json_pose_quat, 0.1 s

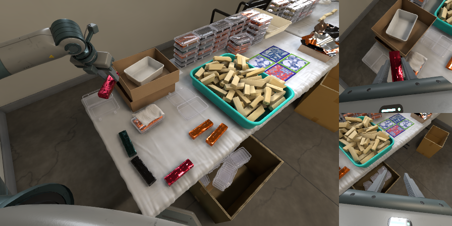R 526 -539 285, 61 -4 -79, -6 -100 0, 62. L 591 383 278, 44 3 -90, 7 -100 1, 42. Base. Head 13 53. Camera 126 16 733, 59 14 -80, 22 -97 0
{"right": {"position": [0.526, -0.539, 0.285], "rotation": [0.010, 0.945, -0.030, 0.326], "gripper": 0.062}, "left": {"position": [0.591, 0.383, 0.278], "rotation": [0.005, -0.973, -0.036, -0.226], "gripper": 0.042}, "base": [0.000, 0.000, 0.000], "head": [0.226, 0.921]}

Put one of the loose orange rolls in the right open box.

{"left": {"position": [0.590, 0.383, 0.279], "gripper": 0.040}, "head": [0.221, 0.921]}
